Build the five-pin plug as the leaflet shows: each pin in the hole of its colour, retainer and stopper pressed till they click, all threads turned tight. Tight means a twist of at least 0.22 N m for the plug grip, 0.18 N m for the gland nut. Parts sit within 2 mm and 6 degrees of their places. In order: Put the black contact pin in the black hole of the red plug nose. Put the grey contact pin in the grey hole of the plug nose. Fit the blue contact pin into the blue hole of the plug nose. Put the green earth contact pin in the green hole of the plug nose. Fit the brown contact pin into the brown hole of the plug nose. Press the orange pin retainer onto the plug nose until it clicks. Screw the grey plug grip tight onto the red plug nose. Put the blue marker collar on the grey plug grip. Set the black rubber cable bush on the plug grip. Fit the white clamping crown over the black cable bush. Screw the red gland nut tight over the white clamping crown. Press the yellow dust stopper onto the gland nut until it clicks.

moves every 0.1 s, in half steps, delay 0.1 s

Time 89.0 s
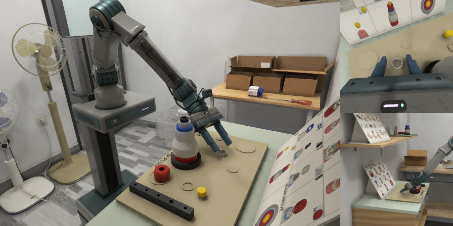C522 R536588391545563437419501442049e449487441

R500514498
R500524500
R500526500
R500518500
hold
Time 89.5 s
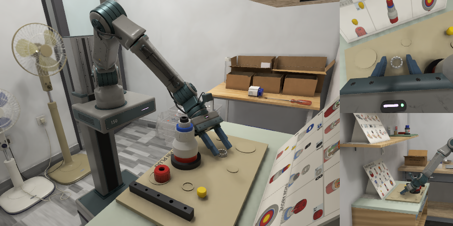C522 R536592391545564437419501442049e450490439

hold
hold
R500500500500500500477
hold
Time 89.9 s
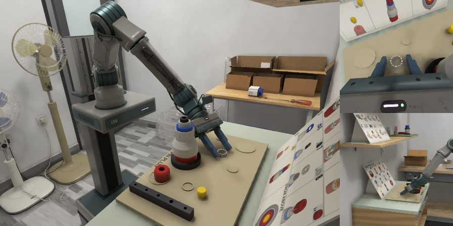C522 R536593391545563437419501442049e450491438

hold
hold
R500500500500500500493
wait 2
R498474500
R492446499
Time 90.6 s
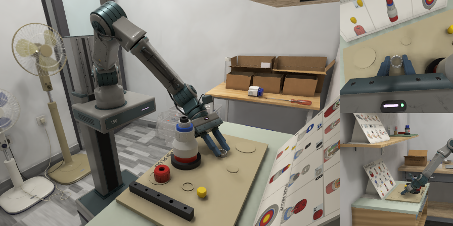C522 R536593391545563437419501442031e450491438

R478420498
R465410493
R453404488
R441404486
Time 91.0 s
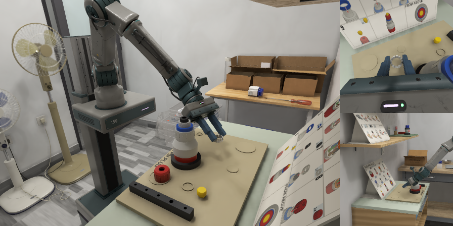C522 R531577390545563437419501442031e445480446

R435404487
R433406485500498500500
R431412483
R431426483
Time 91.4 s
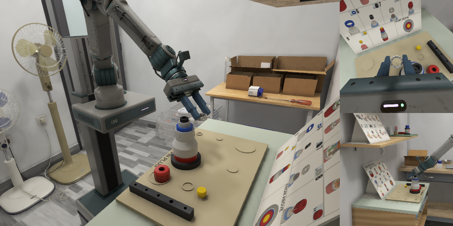C522 R518557387546563438419501441031e434466460

R445472488
R461520491
R479536494
R494520496
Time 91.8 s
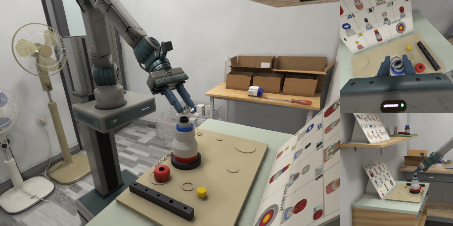C522 R507554385546563438419501441031e428461467

R500506502
hold
hold
hold
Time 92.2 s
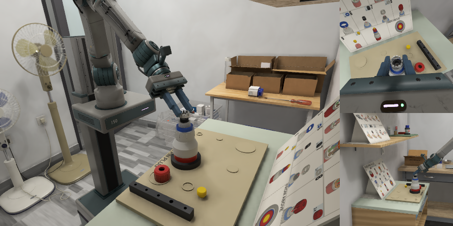C522 R507555385546563438419501441031e426462465

R502504502
R500512500500498500504
R500518500
R500520500
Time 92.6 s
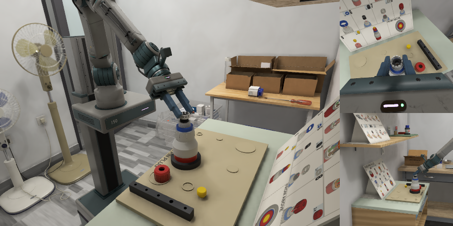C522 R507557385547563438420501441031e426463464

R500514500
R500508500
hold
hold
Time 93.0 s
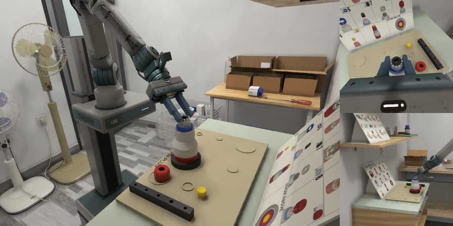C522 R507559385547563438420501440031e425464461

R500502500502500500512
hold
hold
hold
R500494500
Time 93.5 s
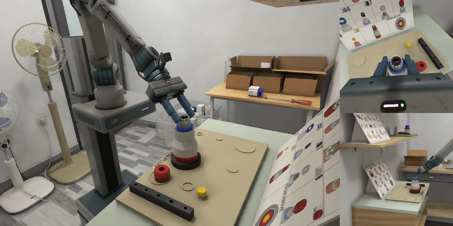C522 R507559385547564439420502440043e425464461

R498474500498500502500
R498456498496498506500
R498458498497498510500
R498470496497496512500e534482548
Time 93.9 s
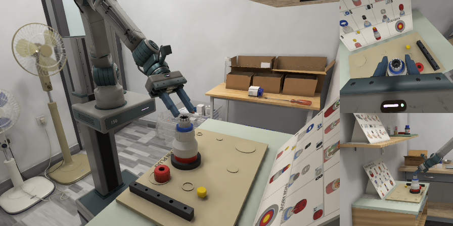C522 R506554384545564438420498440043e427462466

R496478494497496514500e529488536
R494480496497496514500e522490530
R496480496497496514500e513494519
R498480496497496514500e496498504
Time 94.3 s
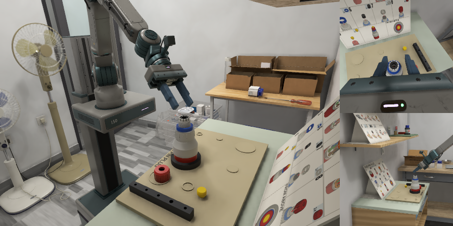C522 R506549384541567438423490438043e433459474

R494484494498494520503
R487490491499486536500
R483498487500476550500
R481508483502466558500
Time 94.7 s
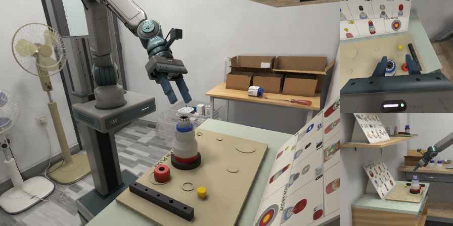C522 R504546382532573440431474433046e430459472

R481516481505458560505
R478526480509446560500
R476534478513434559503
R474538476514420555500
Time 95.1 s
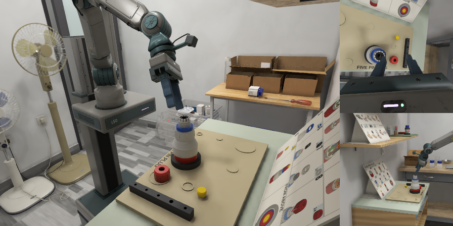C522 R500550378517586451471457414054e427465461

R476538478516410551500
R478536480517406545500
R478536480519402539504
R480540479519400533500
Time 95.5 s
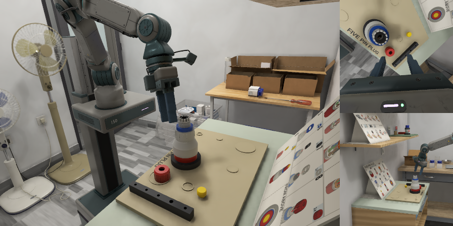C522 R495556375511594468533466412054e422476444

R481544481518398529500
R483550483516398525500
R483558483516400521504
R483568485515408517500
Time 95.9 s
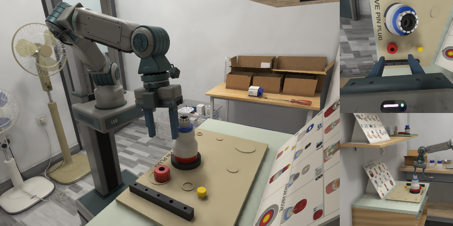C522 R491567370506599490592490462062e419491431

R487576487513424513500
R491576493509448509500
R496566496506470506500
R500540500502486502500
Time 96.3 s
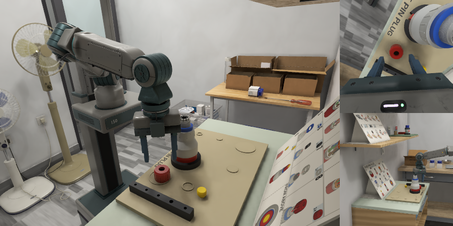C522 R488582368501600500600499508062e420505422

R500518500
hold
hold
hold
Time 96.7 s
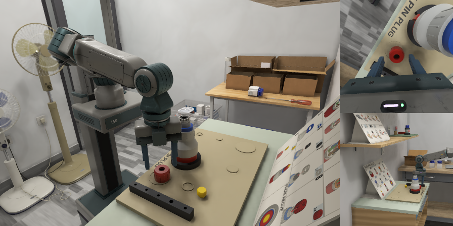C522 R488586368500600501599499512062e420508421

R502518500
R502536498
R502542498
R500530500
R500514502
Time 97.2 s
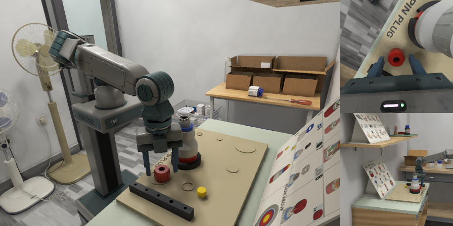C522 R489591368500600501599500511062e421511420

hold
hold
R498500500500500500470
hold
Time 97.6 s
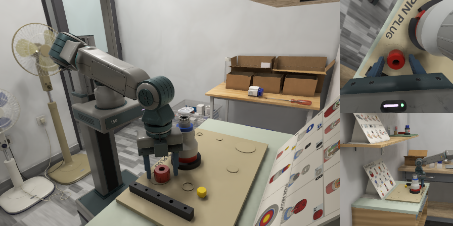C522 R489593368500600501599500511062e421512420

hold
hold
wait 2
R502474500
R502446500500498500500
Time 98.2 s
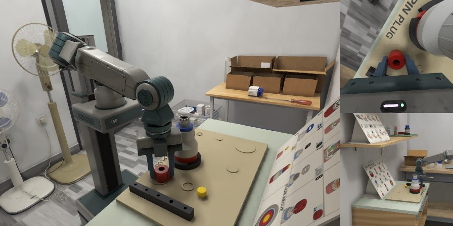C522 R488593368500600501599500511042e421512420

R504420504500496500500
R507410508500492500500
R511404511500486500500
R515402517500480500500
